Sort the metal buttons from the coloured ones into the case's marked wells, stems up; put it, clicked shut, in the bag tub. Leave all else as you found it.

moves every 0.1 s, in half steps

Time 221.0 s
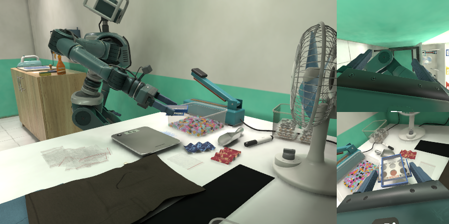C516 R508559456588547493493499400089e400502492 L408651704590518461501409459110e382570725

R507500613500464500500
R503500614500464500500
R500500611500466500500
R497500614502464501500
R493500613502464501500
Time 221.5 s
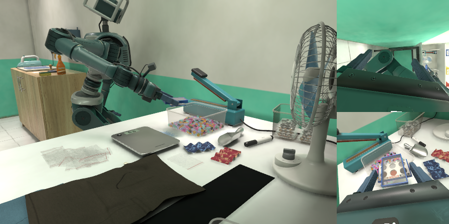C516 R508559486585547522525500403089e396501494 L408651704590518461501409459110e382570725

R490500610500466500500
R486502609500466500500
R481508609500464500500
R479516609500464500500
R477524604500466500500
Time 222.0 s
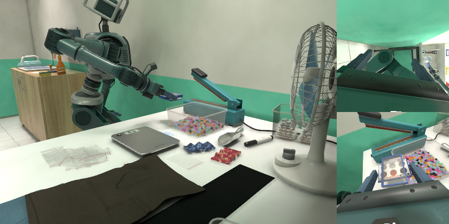C516 R503562516574547548555499416089e396501495 L408651704590518461501409459110e382570725

R475528597500468500500
R480526580500476500500
R490522560500484500500
R497516539
R501512523502498501500
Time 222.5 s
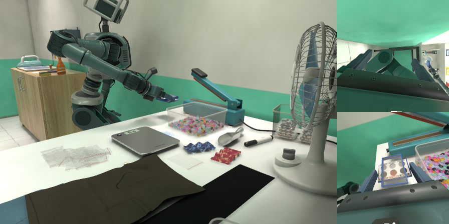C516 R500567532565547559567499426089e399504493 L408651704590518461501409459110e382570725

R501506511
hold
hold
hold
hold
hold
R501500498
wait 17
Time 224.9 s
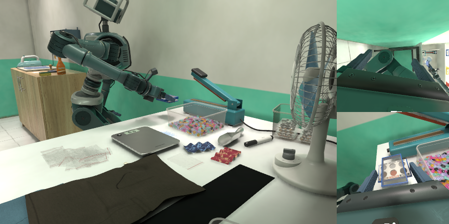C516 R500568533565547559567500426089e400504492 L408651704590518461501409459110e382570725

R502534501
R503568503
R505580504
R503574503
R501560502
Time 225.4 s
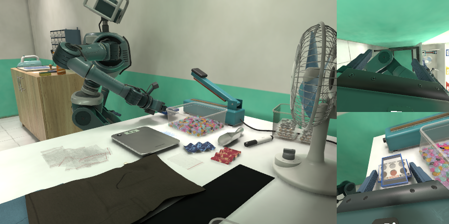C516 R501585534565547560567500426089e404515490 L408651704590518461501409459110e382570725

R500540500
R500524500
R500514500
R500508500
hold
